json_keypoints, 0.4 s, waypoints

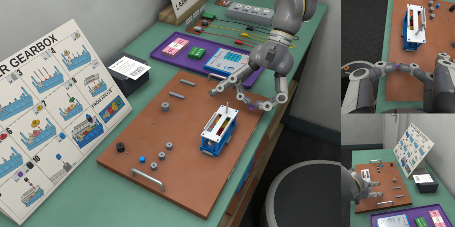R 348 283 55, -6 62 -79, 97 21 9, 5, tips 0 -16 158, 30 107 171, 0 12 160, -30 114 165. Camera 82 857 624, 51 -50 -70, -73 -68 -5
{"arm": {"points": [355.6, 209.2, 149.0, 336.2, 280.4, 53.6, 360.2, 285.5, 55.7], "thumb": [0.0, -16.3, 157.9], "index": [30.3, 106.7, 171.1], "middle": [0.0, 11.6, 160.3], "ring": [-30.3, 113.7, 165.4]}}

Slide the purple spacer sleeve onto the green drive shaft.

{"arm": {"points": [361.4, 257.7, 209.0, 351.4, 331.3, 114.3, 371.3, 333.0, 115.6], "thumb": [0.0, -12.2, 155.9], "index": [30.3, 108.9, 169.5], "middle": [0.0, 5.1, 157.2], "ring": [-30.3, 100.6, 173.6]}}
